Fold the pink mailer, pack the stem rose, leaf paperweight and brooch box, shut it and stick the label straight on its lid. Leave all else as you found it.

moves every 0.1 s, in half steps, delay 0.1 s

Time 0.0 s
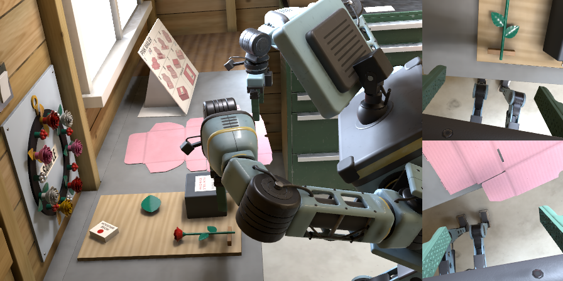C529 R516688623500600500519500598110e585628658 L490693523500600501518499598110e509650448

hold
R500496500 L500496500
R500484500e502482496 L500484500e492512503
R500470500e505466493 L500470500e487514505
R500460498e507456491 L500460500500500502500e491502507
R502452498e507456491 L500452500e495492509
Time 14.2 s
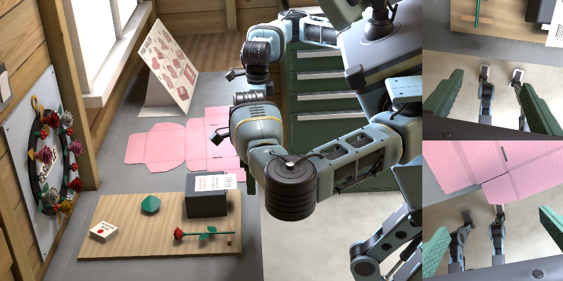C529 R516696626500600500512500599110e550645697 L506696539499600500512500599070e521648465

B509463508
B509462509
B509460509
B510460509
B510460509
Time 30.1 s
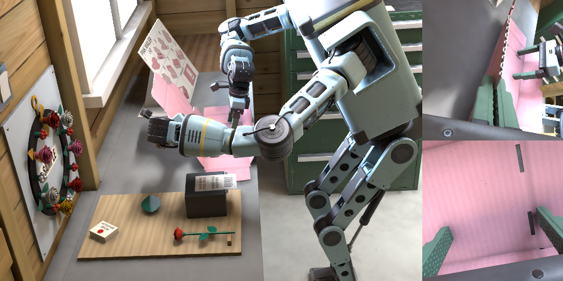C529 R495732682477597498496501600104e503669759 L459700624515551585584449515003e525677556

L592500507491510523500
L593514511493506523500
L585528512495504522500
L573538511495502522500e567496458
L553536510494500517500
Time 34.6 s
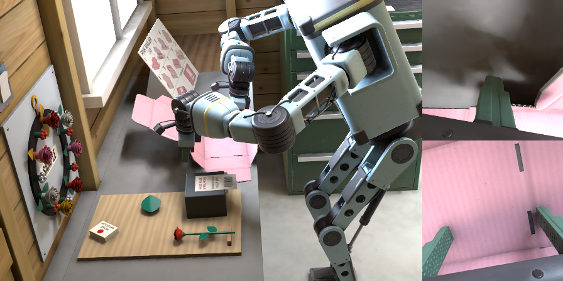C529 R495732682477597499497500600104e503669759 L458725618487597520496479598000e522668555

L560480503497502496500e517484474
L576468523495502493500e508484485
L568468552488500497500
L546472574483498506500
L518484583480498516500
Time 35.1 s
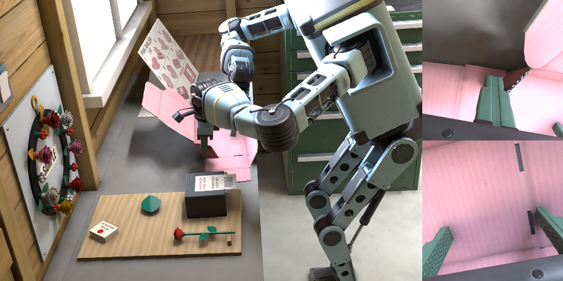C529 R495732682477597499497500600104e503669759 L474717627487598512496488599000e521665555

L497500576480498520500
L480514564484500520500
L468524551489500521500
L468524532494500515500
L478520517
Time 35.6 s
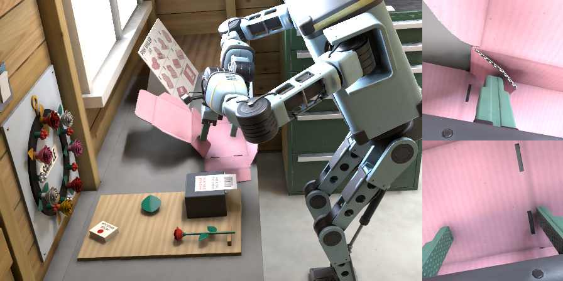C529 R495732682477597499497500600104e503669759 L469721642470595498496500600000e511668570

L512494503500500496500e498492498
L553466492502500484500e502480482
L583450480501500474500e508474469
L595450465502500468500
L598458451502500464500
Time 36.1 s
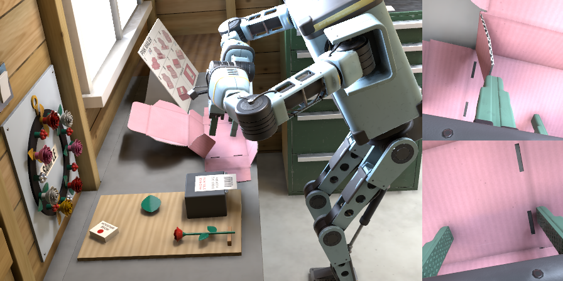C529 R495732682477597499497500600104e503669759 L484712639485599499496500600000e513664565

L602474440501500460500
L606494438501500458500
L610512443501500458500
L605532450500502466500e550514450
L594552459501500478500e552518454
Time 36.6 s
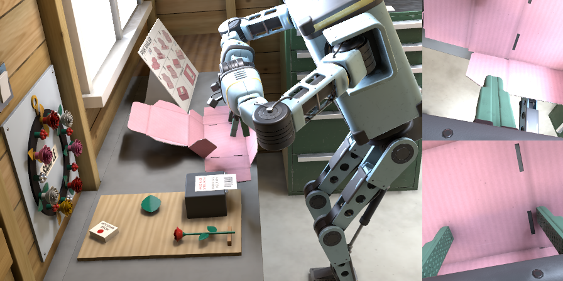C529 R495732682477597499497500600104e503669759 L512712625519598501496500600000e524665551

L568572474499500488500
L536586488501500494500
L495558491
L462512483
L433476490
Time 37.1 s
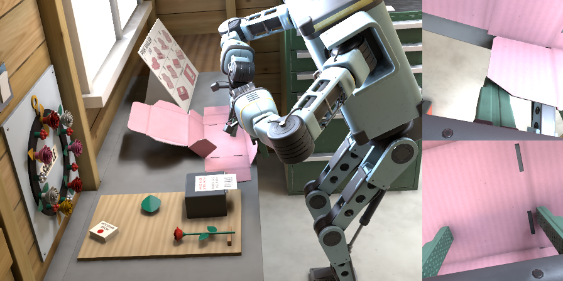C529 R495732682477597499497500600104e503669759 L518727620524597501496500600000e531670546

L414462508
L416462544
L432470577
L461486588e438500577
L491498579
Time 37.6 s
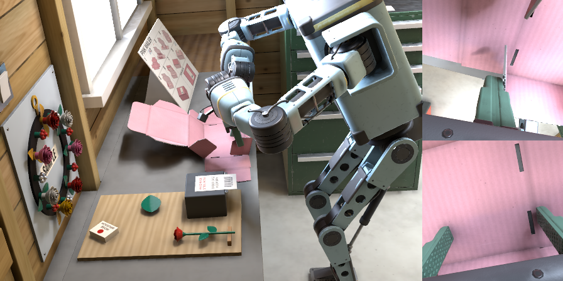C529 R495732682477597499497500600104e503669759 L500719633525597501496500600000e517668561

L517510562
L530516550500500500500
L530516534
L522512519
L491508509501500508500
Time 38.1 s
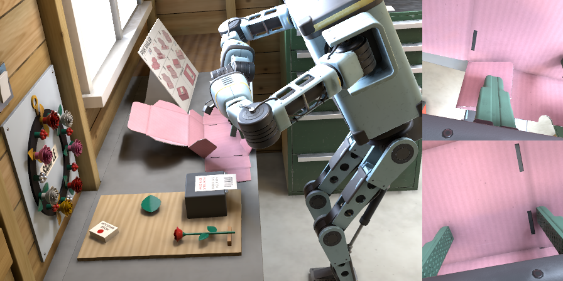C529 R495732682477597499497500600104e503669759 L506721644524597501496500600000e513672570

R500518500500498498460 L449504506499500522540
R500496504501498488460 L427510507499500528540
R497466512501498472460 L426524509500500530540
R485434528500500468460 L444538511499500522538
R478426552497500473460 L466546514500500514500e496510518
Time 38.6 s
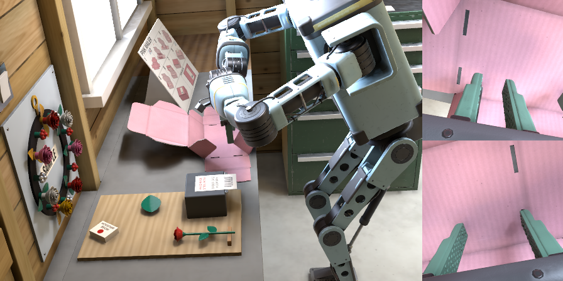C529 R494725685492600499496500600052e503665762 L491726647503600500496500600041e512672573

R467442575494498483460 L484544514
R453460589493498493462e536464583 L493538509
R437478587492500503500e539472575 L500526504
R422492581493502507500e537484561 L500516500500500500500
R410504564495502509500e522494533
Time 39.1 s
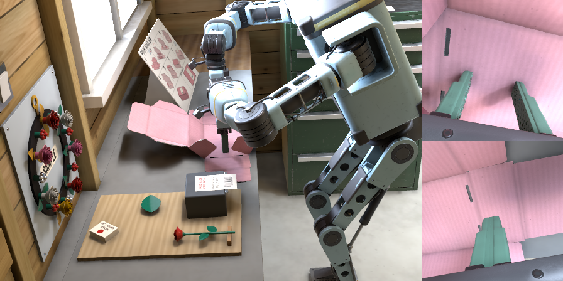C529 R480715707497600493496507600000e512657782 L489733649500600500496500600050e511674575

R398506544497500512500
R401508522499500512500
R410508507499500510500
R438506499
R472504497
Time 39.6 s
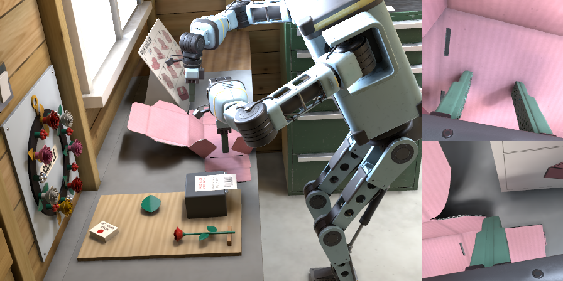C529 R457717713489599491496509599000e510658779 L489733649500600499496501600050e511674575

R494502497
hold
hold
R493516491500502500500
R486534478
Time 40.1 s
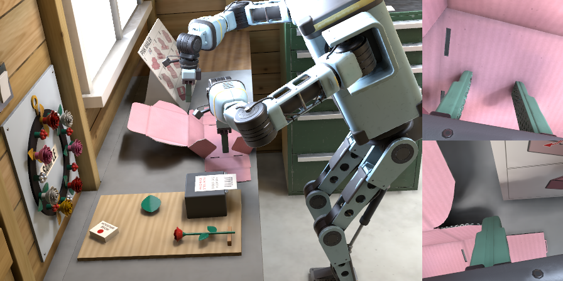C529 R456718712488599491496509600000e510658778 L489733649500600499496501600050e511674575

R483546470
R483546470e484516468
R502528486
R527504507500500498500
R553480508500500496500
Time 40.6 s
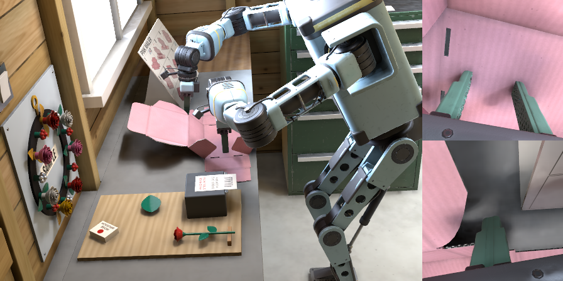C529 R456726708489599491496509600000e508662774 L489733649500600499496501600050e511674575

R576464491503500492500
R576462457506500497500
R556464420507500509500
R529480409508500517500e465490439
R504498418508500521500
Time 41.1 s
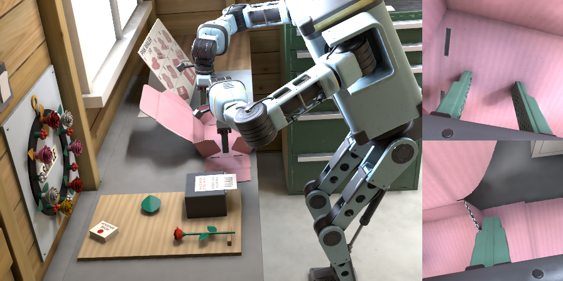C529 R471717695484599496497504600000e505659770 L489733649500600499496501600050e511674575

R486514434505500523500
R474526449504500521500
R472526466500500514500
R478520481
R508498497500500498500
